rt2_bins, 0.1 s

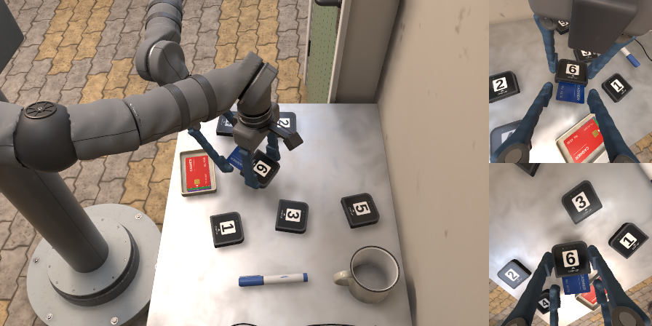R 672 -18 891, 7 -3 -100, -39 -92 0, 69. L 611 7 897, 62 -27 -74, -39 -92 0, 70. Camera 778 -561 1702, -15 55 -82, 98 19 -5

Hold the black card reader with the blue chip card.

0 128 128 128 128 128 128 132 128 128 128 128 128 128 159
